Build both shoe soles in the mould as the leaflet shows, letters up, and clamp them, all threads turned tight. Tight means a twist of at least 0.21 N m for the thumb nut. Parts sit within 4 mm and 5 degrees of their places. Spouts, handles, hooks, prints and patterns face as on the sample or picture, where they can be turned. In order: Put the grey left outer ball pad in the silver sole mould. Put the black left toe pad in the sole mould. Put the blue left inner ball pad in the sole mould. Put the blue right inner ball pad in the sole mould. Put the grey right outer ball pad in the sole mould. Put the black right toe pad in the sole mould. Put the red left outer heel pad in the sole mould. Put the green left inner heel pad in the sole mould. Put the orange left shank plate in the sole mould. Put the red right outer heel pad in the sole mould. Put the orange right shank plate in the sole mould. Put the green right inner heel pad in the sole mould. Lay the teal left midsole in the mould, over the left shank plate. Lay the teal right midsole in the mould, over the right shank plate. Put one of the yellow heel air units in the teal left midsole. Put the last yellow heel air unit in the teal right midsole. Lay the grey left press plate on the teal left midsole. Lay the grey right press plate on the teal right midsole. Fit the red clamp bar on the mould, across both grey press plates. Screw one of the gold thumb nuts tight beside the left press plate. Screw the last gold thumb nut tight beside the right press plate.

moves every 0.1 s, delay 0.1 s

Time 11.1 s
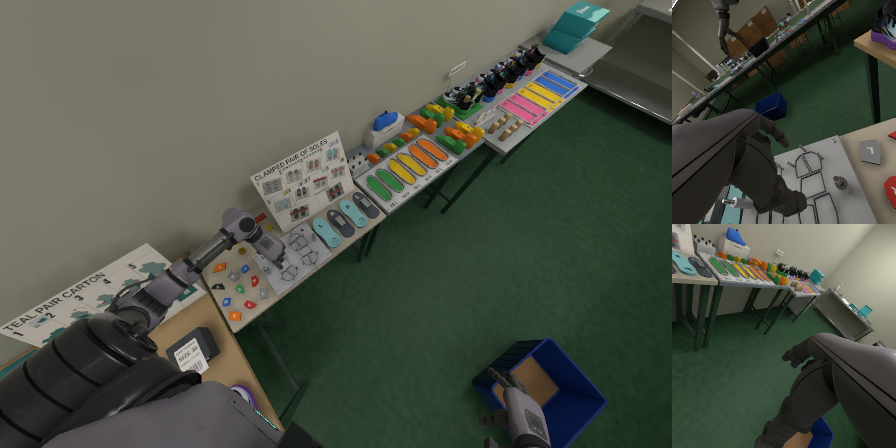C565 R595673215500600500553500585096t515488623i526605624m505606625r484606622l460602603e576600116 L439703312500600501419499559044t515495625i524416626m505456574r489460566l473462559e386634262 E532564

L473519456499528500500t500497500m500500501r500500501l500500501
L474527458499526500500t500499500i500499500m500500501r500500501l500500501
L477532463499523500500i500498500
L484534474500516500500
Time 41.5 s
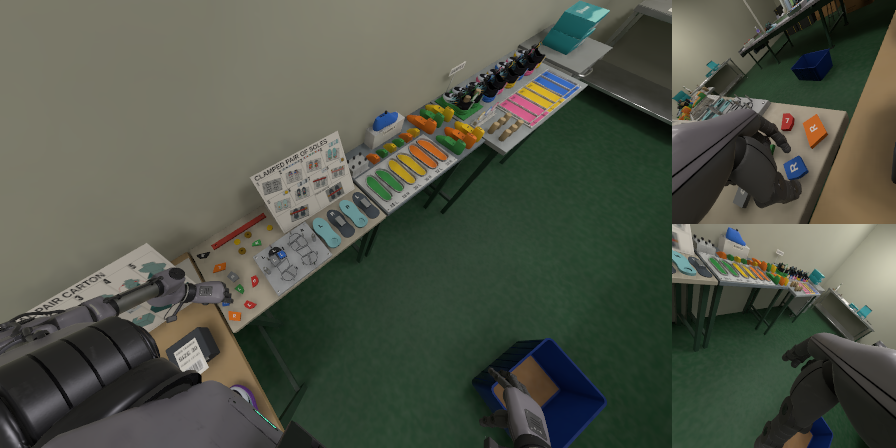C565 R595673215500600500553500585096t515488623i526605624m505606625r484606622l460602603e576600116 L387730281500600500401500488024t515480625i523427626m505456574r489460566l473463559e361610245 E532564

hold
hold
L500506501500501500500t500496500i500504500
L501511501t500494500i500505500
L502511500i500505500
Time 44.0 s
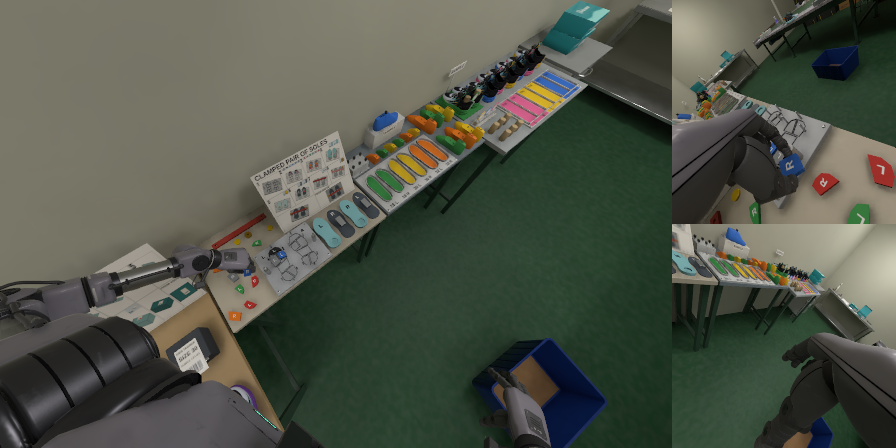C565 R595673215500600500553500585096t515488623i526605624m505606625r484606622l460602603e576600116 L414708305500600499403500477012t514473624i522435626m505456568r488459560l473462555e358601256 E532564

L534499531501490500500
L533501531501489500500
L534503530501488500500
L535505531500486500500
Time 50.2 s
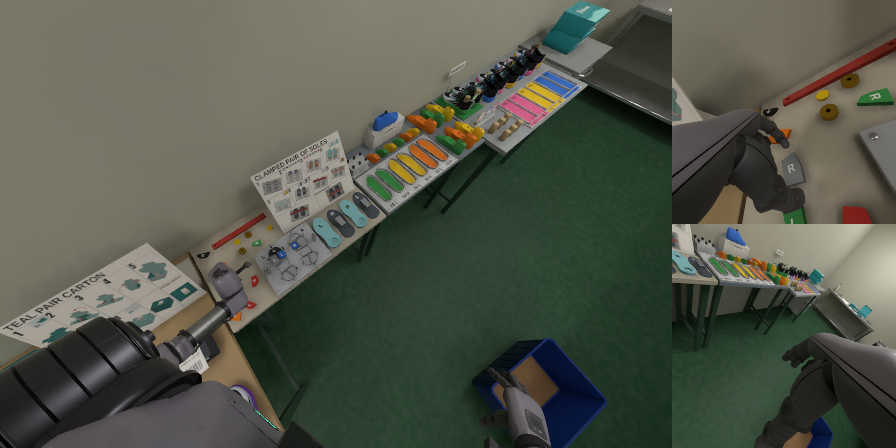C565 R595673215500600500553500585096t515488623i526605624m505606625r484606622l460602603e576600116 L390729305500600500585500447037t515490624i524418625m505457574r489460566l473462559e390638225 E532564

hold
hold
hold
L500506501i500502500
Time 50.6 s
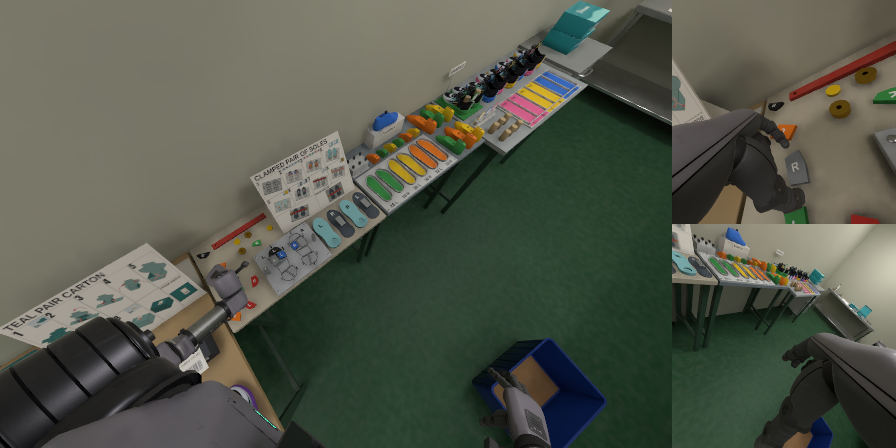C565 R595673215500600500553500585096t515488623i526605624m505606625r484606622l460602603e576600116 L389730304500600500587500451037t515490624i524418625m505457574r489460566l473462559e390638226 E532564

L500512501499500500500t500497500i500505500
L500511501t500496500
L500505501i500505500
Lt500497500i500505500
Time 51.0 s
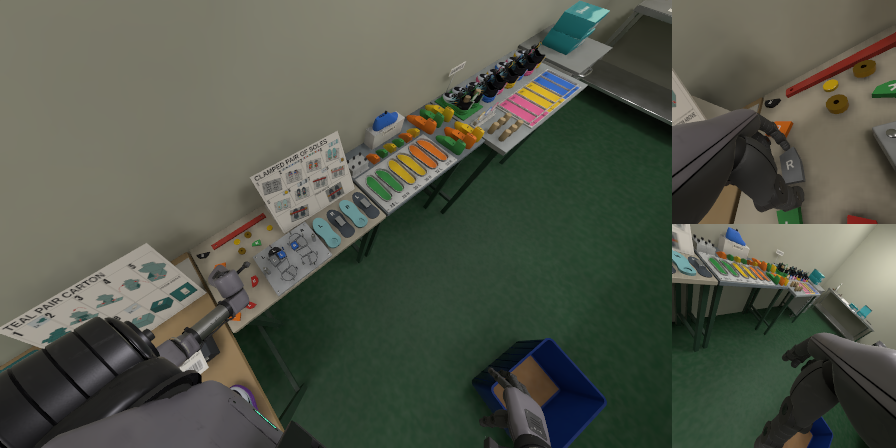C565 R595673215500600500553500585096t515488623i526605624m505606625r484606622l460602603e576600116 L389734305500600499587500451032t515487624i523423625m505457574r489460566l473462559e393640227 E532564

Lt500497500
Lt500496500i500504500
Lt500496500i500504500
Lt500496500i500505500
Lt500497500i500503500
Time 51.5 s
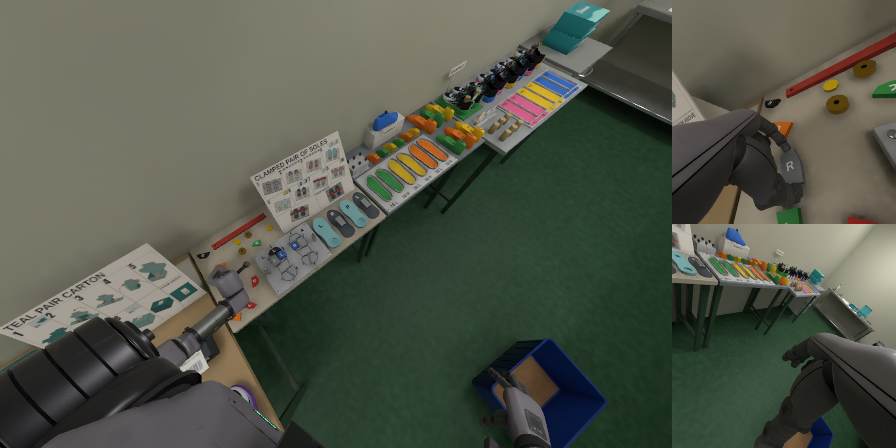C565 R595673215500600500553500585096t515488623i526605624m505606625r484606622l460602603e576600116 L389734305500600500587500451027t515483624i523426626m505457574r489460566l473462559e393640227 E532564

L501500500t500496499i500504499m500500497r500500498l500500498
L506496502500501500500t500495499i499506499r500500497
L512490506500502500500m500500497l500500497
L522481512500503500500t501495500m500500497r500500497
L530474517500503500500m500500497r500499498l500499498
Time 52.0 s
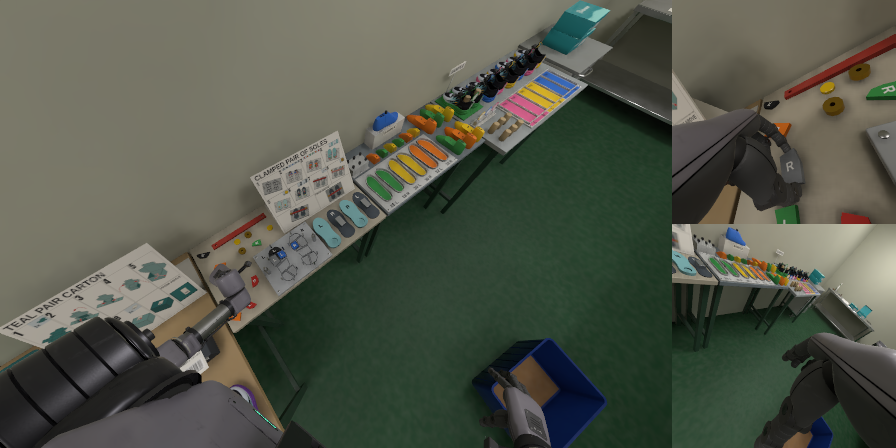C565 R595673215500600500553500585096t515488623i526605624m505606625r484606622l460602603e576600116 L391732306500600500587500450026t515483624i523428626m505457571r489460563l473462557e393640227 E532564

L537470521500503500500r500499498
L540472523500504500500
L541478523500504500500
L541485522500504500500
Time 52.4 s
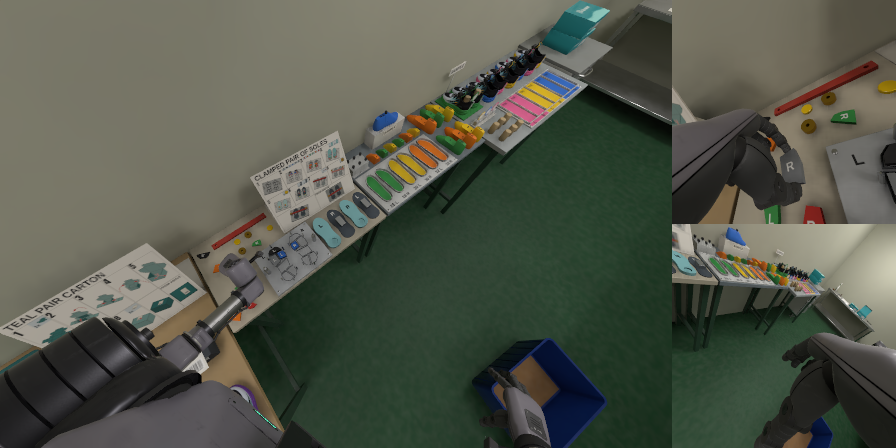C565 R595673215500600500553500585096t515488623i526605624m505606625r484606622l460602603e576600116 L403722312500600500585500447026t515483624i523428626m505456568r488459561l473462555e398643229 E532564

L542492523500504500500
L543496524500505500500
L543499524500505500500
L542500523500504500500
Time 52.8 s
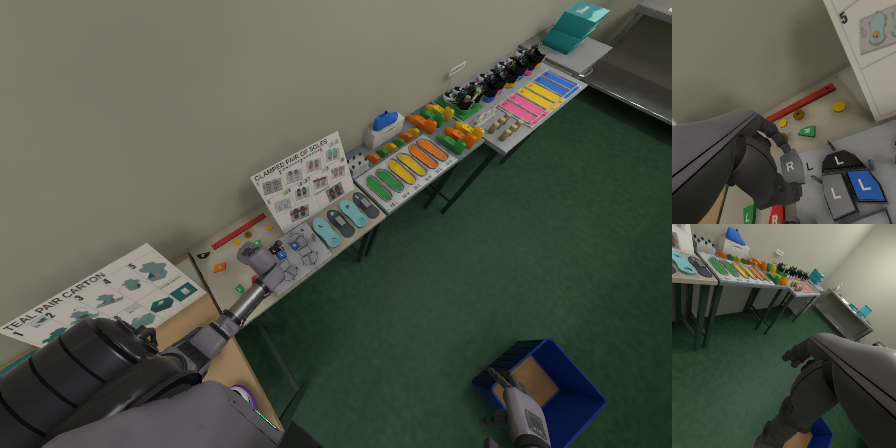C565 R595673215500600500553500585096t515488623i526605624m505606625r484606622l460602603e576600116 L420717322500600500581500442026t515483625i523428626m505457568r488459560l473461555e413649234 E532564

L542500523500504500500
L543500523500504500500
L541501522500504500500
L540501522500504499500
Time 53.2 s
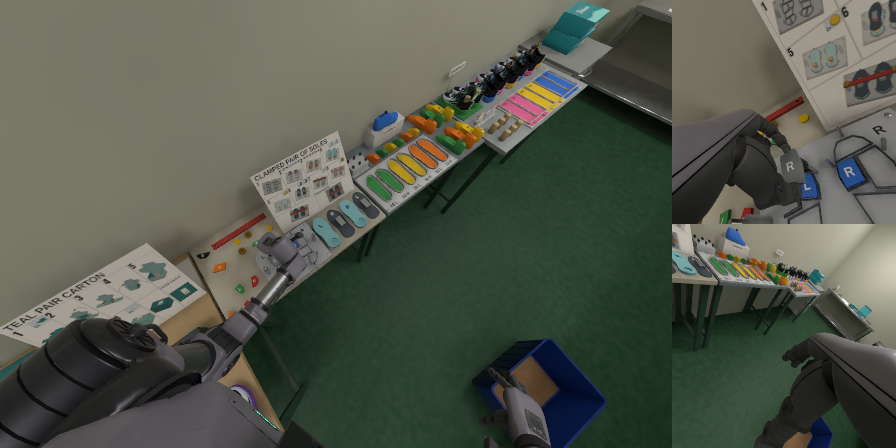C565 R595673215500600500553500585096t515488623i526605624m505606625r484606622l460602603e576600116 L439716333499600499577500436026t515483625i523428626m505457568r488459560l473461555e429652242 E532564

L538503521500504499500
L536505520500504500500
L527508515500503500500
L518508510
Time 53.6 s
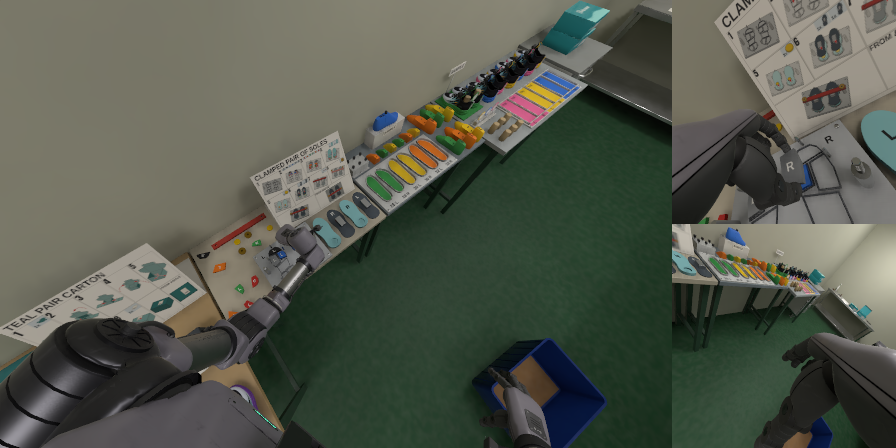C565 R595673215500600500553500585096t515488623i526605624m505606625r484606622l460602603e576600116 L455718341499600499574500432026t515483625i523428626m505457568r488459560l473461555e442651251 E532564

L508507504
hold
L500501500
L499500500500501500500
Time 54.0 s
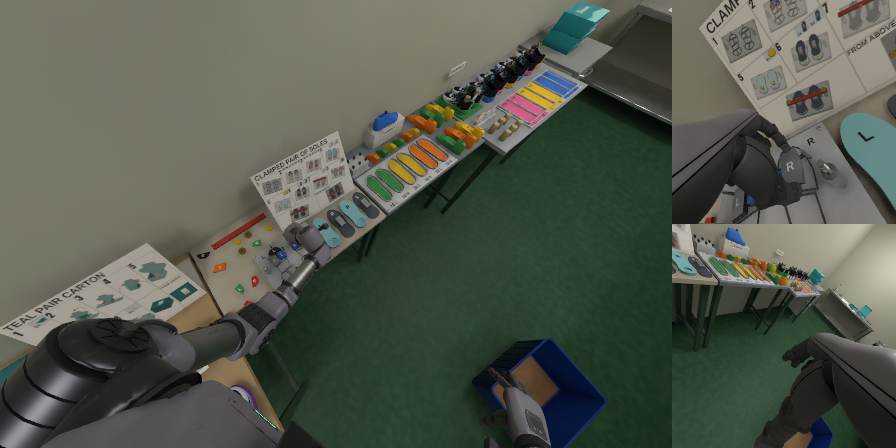C565 R595673215500600500553500585096t515488623i526605624m505606625r484606622l460602603e576600116 L460720344499600499573500431026t515483625i523428626m505457568r488459560l473461555e447650255 E532564

hold
hold
L499505500500499500500
L499510501
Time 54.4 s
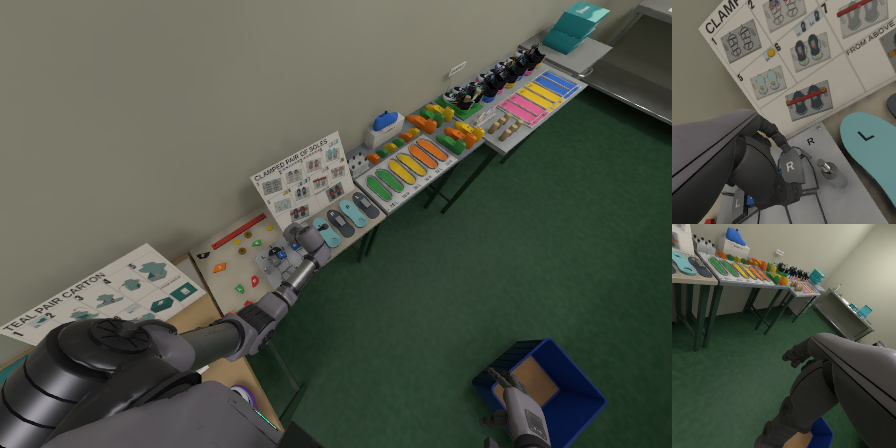C565 R595673215500600500553500585096t515488623i526605624m505606625r484606622l460602603e576600116 L460720344499600499572500431026t515483625i523428626m505457568r488459560l473461555e446650254 E532564

L498515501501499500500
L498517502501499500500
L499515501
L500510501
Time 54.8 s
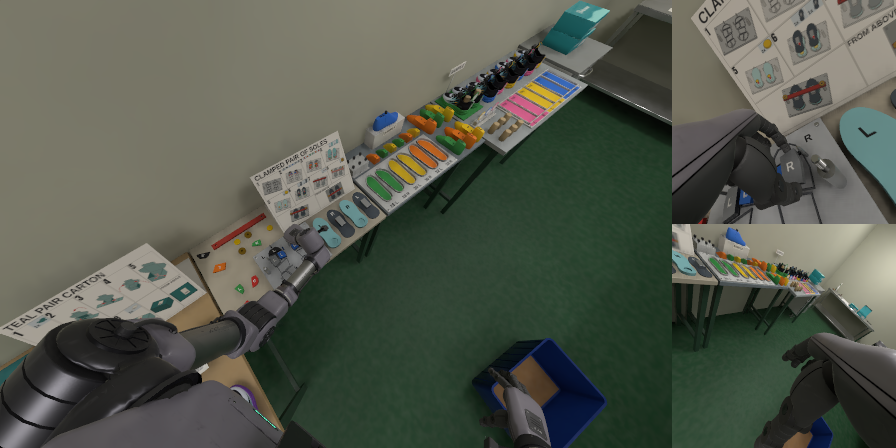C565 R595673215500600500553500585096t515488623i526605624m505606625r484606622l460602603e576600116 L459725344499600500573500432026t515483625i523428626m505457568r488459560l473461555e447650256 E532564

L500507500
hold
L500502500
L500501500
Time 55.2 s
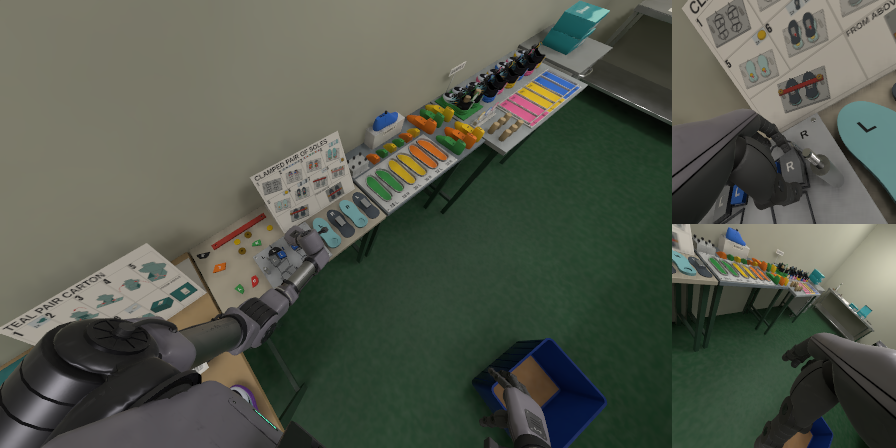C565 R595673215500600500553500585096t515488623i526605624m505606625r484606622l460602603e576600116 L459729344499600500573500432026t515483625i523428626m505457568r488459560l473461555e448649258 E532564

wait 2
Lt501497500i500502500
Lt500499500i500500501
Lt500501500i500499500
Lt500501500
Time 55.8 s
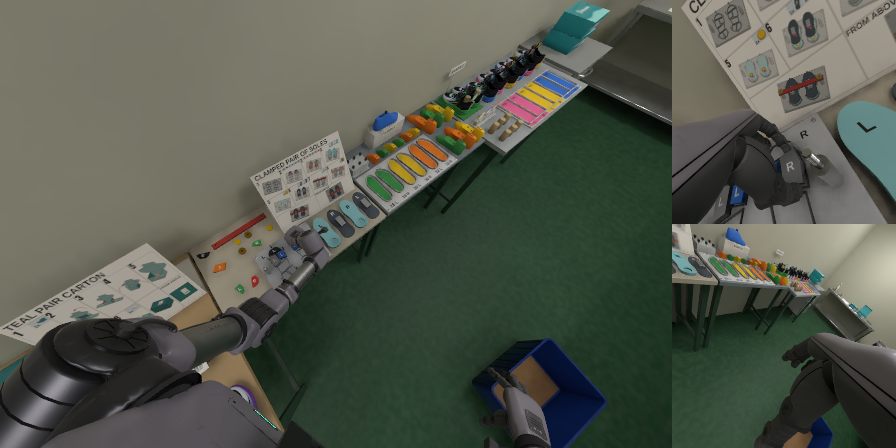C565 R595673215500600500553500585096t515488623i526605624m505606625r484606622l460602603e576600116 L459729344499600500573500432026t515483625i523427626m505457568r488459560l473461555e448649258 E532564

Lt500501500i500498500
Lt500502500i500498500
Lt500505500i500495500
Lt500506500i500494500
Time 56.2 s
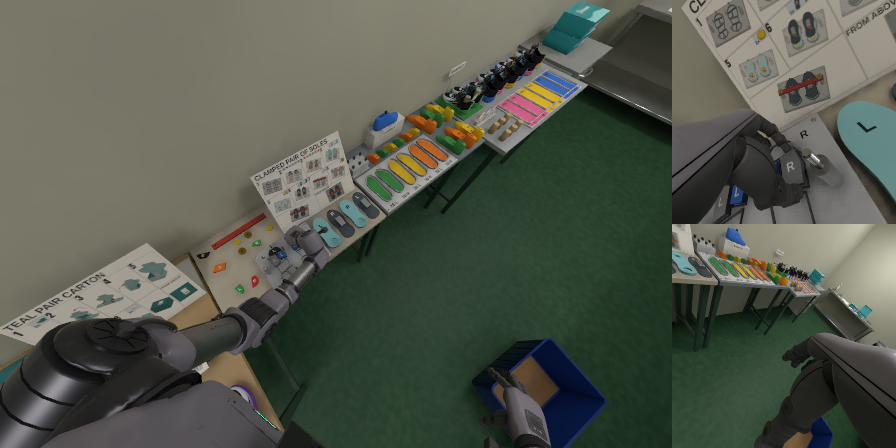C565 R595673215500600500553500585096t515488623i526605624m505606625r484606622l460602603e576600116 L459729344499600500573500432028t515485625i523426626m505457568r488459560l473461555e448649258 E532564

Li500496500
Lt500501500m500500501r500500501
L500497500t500498500m500500503r500501503l500501502
L500492500t500497500m500500504r500501504l500501503
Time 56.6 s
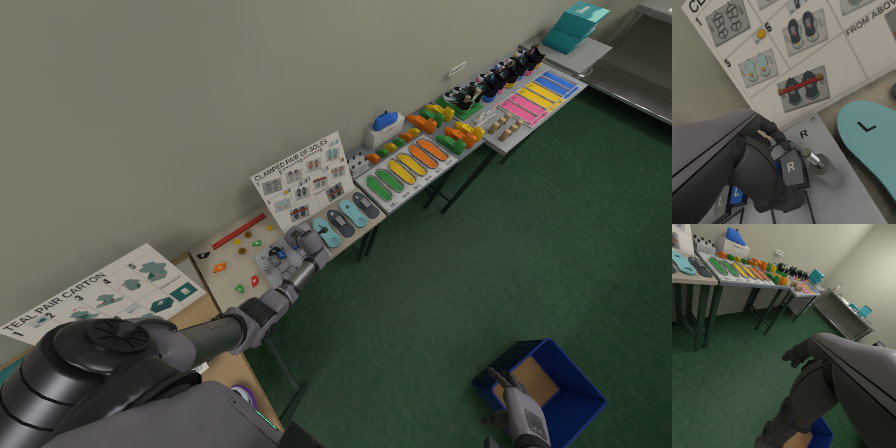C565 R595673215500600500553500585096t515488623i526605624m505606625r484606622l460602603e576600116 L459729344499600500573500432036t515490625i523421626m505457568r488459561l473461555e448649258 E532564

L499484500t500497500m500500504r500501504l500501503
L498476499m500500503l500500502
L492475499499500501500
L481481497499501501500r500500501l500500501
